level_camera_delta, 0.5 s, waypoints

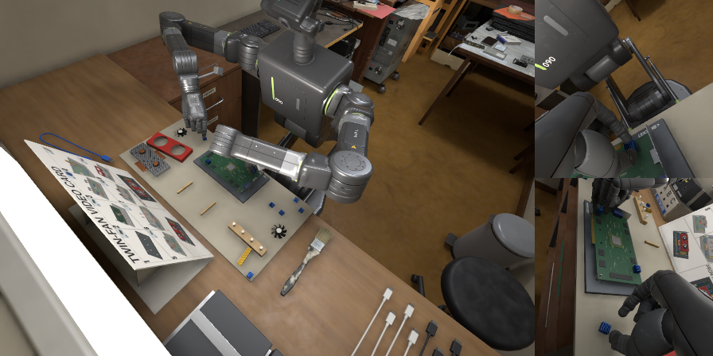R -174 675 685, 0 100 -1, 31 -1 -95, 9, tips 15 30 124, 15 64 125, 7 44 75, -10 40 66, -21 39 59. L 14 681 531, 0 100 0, -61 0 -79, 1, tips 15 -35 124, 17 -57 126, 7 -45 63, -10 -43 56, -22 -41 51. Base. Camera 1531, 7 81 58, 100 -9 0

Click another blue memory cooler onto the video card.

R500500500500500500499t500500500i500499500m500500500r500500500l501500500 L500506500500500500499t501499500i500502499m500500501r500500500l500500500 B500500500
